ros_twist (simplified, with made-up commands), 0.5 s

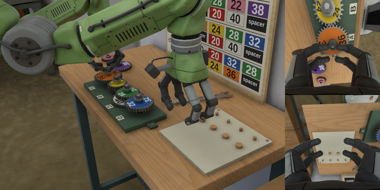R 431 -389 106, 0 0 -100, 0 100 0, 55, tips 19 -35 135, 18 35 135, -18 35 135, -18 -35 135. L 419 58 62, 0 0 -100, -99 15 0, 15, tips 19 15 131, 18 -15 131, -18 -14 131, -18 14 130. Base. Camera 92 -864 466, 39 79 -47, 88 -47 -7

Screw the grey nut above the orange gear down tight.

right_twist: {linear: {x: 0.000, y: 0.000, z: 0.000}, angular: {x: 0.00, y: 0.00, z: 0.00}}
right_gripper: {position: 0.055}
right_thumb: {thumb_x: 0.000, thumb_y: 0.000, thumb_z: 0.000}
right_index: {index_x: 0.000, index_y: 0.000, index_z: 0.000}
right_middle: {middle_x: 0.000, middle_y: 0.000, middle_z: 0.000}
right_ring: {ring_x: 0.000, ring_y: 0.000, ring_z: 0.000}
left_twist: {linear: {x: 0.020, y: -0.013, z: 0.000}, angular: {x: -0.01, y: -0.01, z: -1.37}}
left_gripper: {position: 0.000}
left_thumb: {thumb_x: 0.000, thumb_y: -0.031, thumb_z: -0.020}
left_index: {index_x: 0.000, index_y: 0.045, index_z: -0.033}
left_middle: {middle_x: 0.000, middle_y: 0.044, middle_z: -0.031}
left_ring: {ring_x: 0.000, ring_y: -0.043, ring_z: -0.030}
cmd_vel: {linear: {x: 0.000, y: 0.000}, angular: {z: 0.000}}
